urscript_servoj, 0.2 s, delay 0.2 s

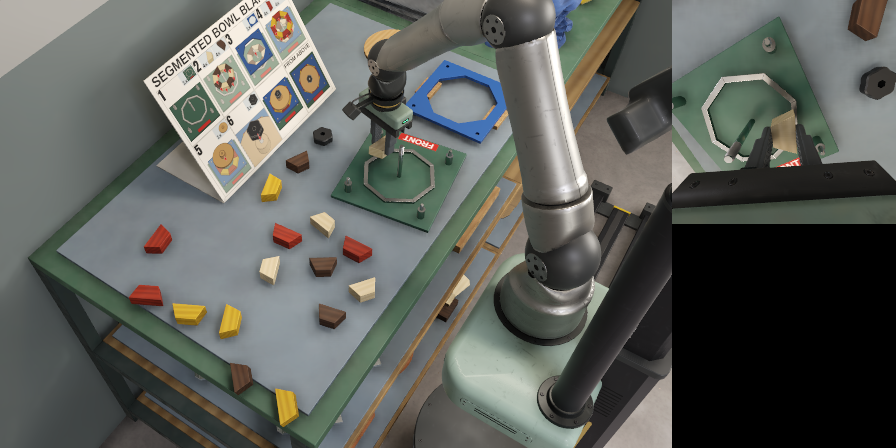R joints 26 27 5 112 -3 41 86, 476 -177 77, 0 0 -100, 97 -26 0, 29. Torso joints 496. Camera -18 739 1162, 34 -50 -80, -84 -55 -1
servoj([0.4622, 0.4736, 0.0917, 1.9544, -0.0589, 0.7201, 1.4937])
rq_move(188)
set_torso([0.496])

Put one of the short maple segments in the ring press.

servoj([0.4552, 0.5019, 0.0860, 1.9688, -0.0609, 0.6780, 1.4981])
rq_move(212)
